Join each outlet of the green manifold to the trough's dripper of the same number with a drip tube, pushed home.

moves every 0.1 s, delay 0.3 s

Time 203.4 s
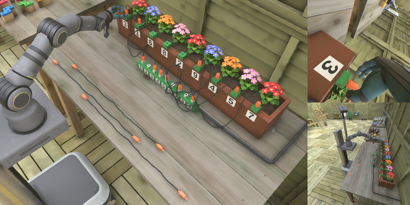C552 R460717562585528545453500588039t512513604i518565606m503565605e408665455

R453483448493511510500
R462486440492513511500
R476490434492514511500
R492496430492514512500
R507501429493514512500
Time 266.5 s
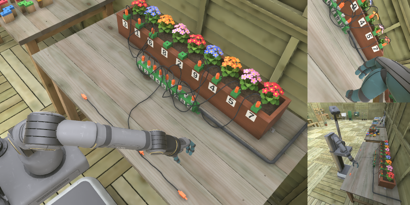C552 R528729363517597483573499569039t513513604i518565606m503565605e438644336

R500532458
R500526465
R500520475
R500512485
hold
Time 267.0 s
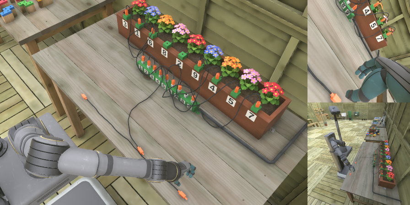C552 R529742346517597483573499569039t513513604i518565606m503565605e439653324

hold
hold
hold
hold
hold
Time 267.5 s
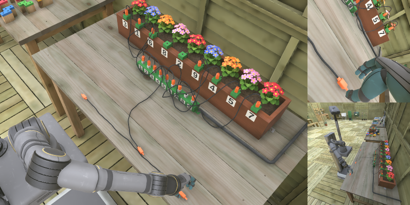C552 R529747339517597483573500569039t513513604i518565606m503565605e439658320

hold
R500499501
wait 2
R498507503t500504500i500494500m500495500
R496515505
R495521505t500504500i500494500m500495500
R496522504t500504500i500493500m500495500
R498520503t500504500i500493500m500495500
R499517502t500504500i500493500m500495500
R500511502t500504500i500493500m500495500
